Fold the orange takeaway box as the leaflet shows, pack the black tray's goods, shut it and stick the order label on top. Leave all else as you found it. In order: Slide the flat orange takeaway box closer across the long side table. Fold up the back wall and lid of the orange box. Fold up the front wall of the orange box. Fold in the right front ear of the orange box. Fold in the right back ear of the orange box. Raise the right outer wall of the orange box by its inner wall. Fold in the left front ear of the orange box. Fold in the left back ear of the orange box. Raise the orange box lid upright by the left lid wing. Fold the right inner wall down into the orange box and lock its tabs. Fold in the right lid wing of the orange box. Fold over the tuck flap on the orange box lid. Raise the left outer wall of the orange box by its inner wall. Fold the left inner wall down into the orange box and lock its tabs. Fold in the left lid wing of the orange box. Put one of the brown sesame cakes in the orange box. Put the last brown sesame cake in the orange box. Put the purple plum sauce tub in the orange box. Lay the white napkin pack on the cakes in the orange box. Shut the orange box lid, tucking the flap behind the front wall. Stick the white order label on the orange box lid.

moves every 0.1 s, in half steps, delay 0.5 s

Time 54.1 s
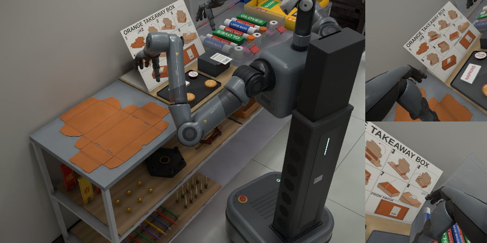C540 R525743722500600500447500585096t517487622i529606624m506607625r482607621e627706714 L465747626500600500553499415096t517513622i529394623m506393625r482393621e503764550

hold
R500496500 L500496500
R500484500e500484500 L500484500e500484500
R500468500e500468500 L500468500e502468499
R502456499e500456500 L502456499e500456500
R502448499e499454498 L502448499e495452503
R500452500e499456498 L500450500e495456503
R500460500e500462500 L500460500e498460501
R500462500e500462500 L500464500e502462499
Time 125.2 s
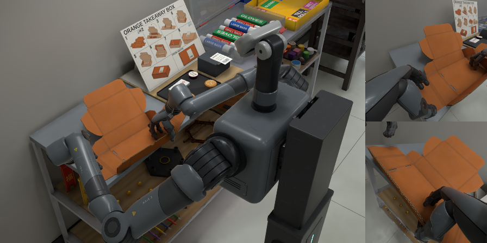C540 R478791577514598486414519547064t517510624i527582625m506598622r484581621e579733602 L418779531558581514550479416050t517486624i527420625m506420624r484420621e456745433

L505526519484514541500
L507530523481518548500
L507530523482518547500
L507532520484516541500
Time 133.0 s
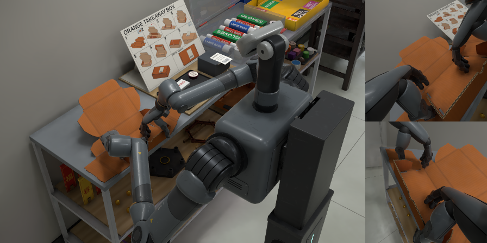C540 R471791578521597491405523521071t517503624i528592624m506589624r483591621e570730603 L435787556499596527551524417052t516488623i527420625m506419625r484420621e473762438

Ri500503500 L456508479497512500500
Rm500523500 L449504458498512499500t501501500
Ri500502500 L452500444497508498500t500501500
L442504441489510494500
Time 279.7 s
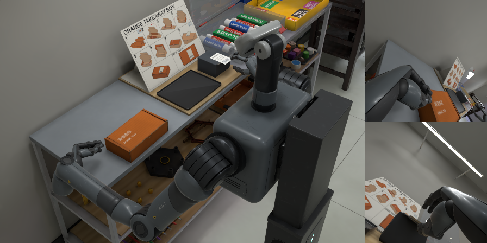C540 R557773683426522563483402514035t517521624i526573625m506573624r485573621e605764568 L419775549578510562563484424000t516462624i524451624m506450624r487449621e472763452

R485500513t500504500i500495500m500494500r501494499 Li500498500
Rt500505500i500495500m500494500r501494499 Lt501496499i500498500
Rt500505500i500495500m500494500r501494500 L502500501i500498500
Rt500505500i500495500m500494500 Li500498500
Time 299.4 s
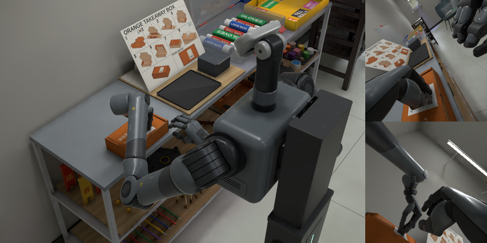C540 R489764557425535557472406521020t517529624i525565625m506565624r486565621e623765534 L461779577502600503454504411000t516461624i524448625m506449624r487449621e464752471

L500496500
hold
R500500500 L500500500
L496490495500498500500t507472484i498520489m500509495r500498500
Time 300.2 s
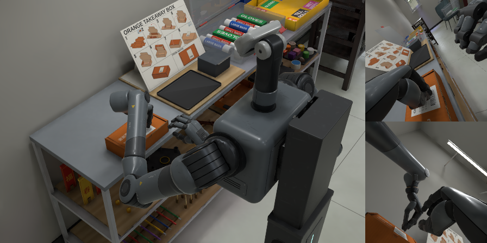C540 R489764557426535557472406521020t517529624i525565625m506565624r486565621e623765534 L461776577502600503454504411000t515455621i524450624m506450624r487449621e463751472

L457468402504478498500t500516501i501487500m500487500r499492499
L456470399504478498500m500493500
L458470400504478498500i500498499m500496500
L458470403502480497500i500500499
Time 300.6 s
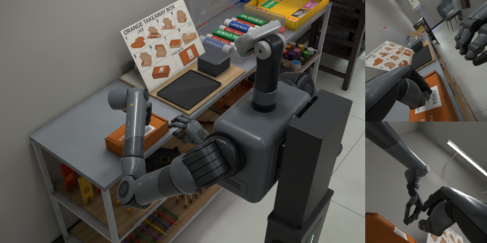C540 R489764557425535557472406521020t517529624i525565625m506565624r486565621e623765534 L460770574502600504457504410000t516455621i524445625m506445624r486440622e462751469

L457470402501480498500t501499500
L465476418501482498500
L483488457
hold
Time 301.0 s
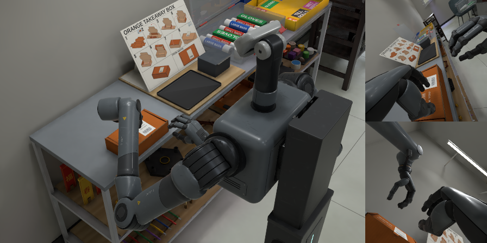C540 R489764556425535557472406521020t517529624i525565625m506565624r486565621e623765534 L451763554502600508472508404041t516482623i526425626m506425625r485425621e462754450

hold
hold
hold
hold
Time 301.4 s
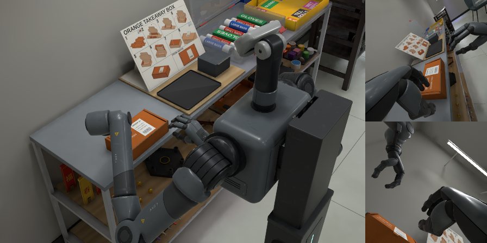C540 R489764556425535557472406521020t517529624i525565625m506565624r486565621e623765534 L443757534501599510486511402041t517482623i526425625m506425625r485425621e465754433

hold
L500500500
hold
hold
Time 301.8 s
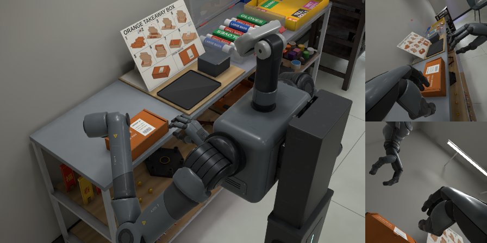C540 R489764557426535557472406521020t517529624i525565625m506565624r486565621e623765534 L442756533502599510487510401041t517482623i526425625m506425625r485425621e465754432

hold
hold
hold
hold
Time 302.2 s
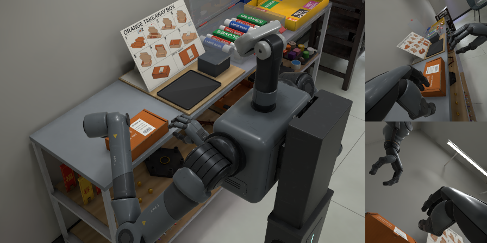C540 R489764557426535557472406521020t517529624i525565625m506565624r486565621e623765534 L442756532502599510487510401041t517482623i526425625m506425625r485425621e465754432

hold
hold
hold
hold
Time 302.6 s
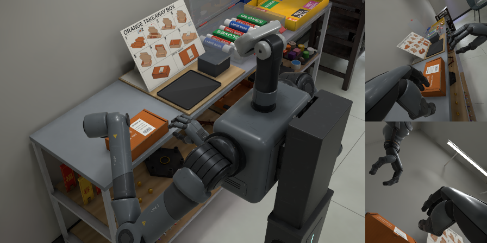C540 R489764557426535557472406521020t517529624i525565625m506565624r486565621e623765534 L442756532502599510487510401041t517482623i526425625m506425625r485425621e465754432

hold
hold
hold
hold
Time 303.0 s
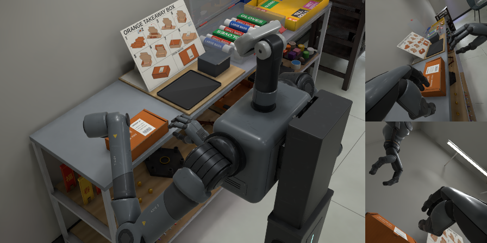C540 R489764557426535557472406521020t517529624i525565625m506565624r486565621e623765534 L442756532502599510487510401041t517482623i526425625m506425625r485425621e465754432

done
